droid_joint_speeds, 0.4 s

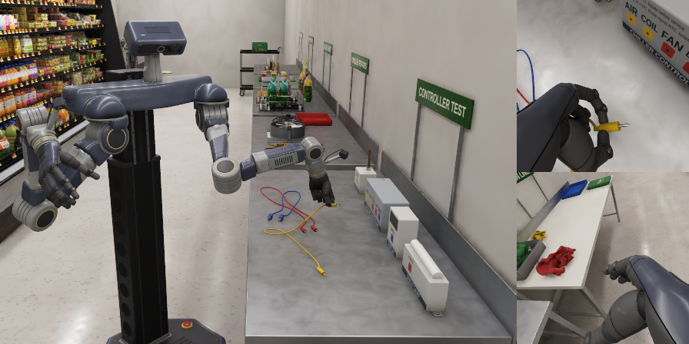R joints 89 56 -24 114 71 -102 64, 382 -446 317, 58 52 -63, 59 -80 -11, 96, tips 15 -12 123, 21 106 124, 4 106 125, -13 107 122, -28 104 102. L joints -27 63 77 91 -74 -83 73, 486 401 56, 41 -12 -91, 53 -78 34, 0, tips 16 -35 106, 23 -55 108, 6 -45 62, -10 -43 55, -22 -42 51. Torso joints 569. Base. Camera 1449 -968 706, -66 69 -30, 72 70 1

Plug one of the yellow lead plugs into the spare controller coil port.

[0.00, 0.00, 0.00, 0.00, 0.00, 0.00, 0.00, 0.00, 0.000, 0.000, 0.000, 0.000, 0.000, 0.000, 0.000, 0.000, 0.000, 0.000, 0.000, 0.000, 0.000, 0.000, 0.000, 0.75, 0.12, 0.05, -0.34, 0.05, 0.04, 0.10, 1.00, 0.000, 0.000, 0.000, 0.000, 0.000, 0.000, 0.000, 0.000, 0.003, 0.000, 0.000, 0.000, 0.000, 0.000, 0.000, 0.000, 0.000, 0.000, 0.000]
